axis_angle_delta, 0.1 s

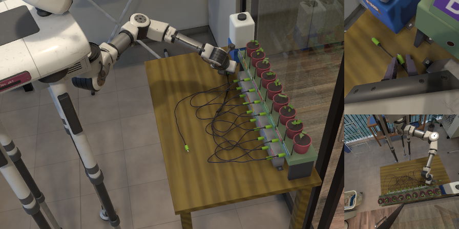R 890 43 24, 47 33 -82, 58 -81 0, 23. Base. Camera 37 -1233 1335, 27 64 -72, 88 -47 -10

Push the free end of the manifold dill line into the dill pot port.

position: 0.2 0.1 -0.8; rotation: 0.49 0.08 -0.87 0.5
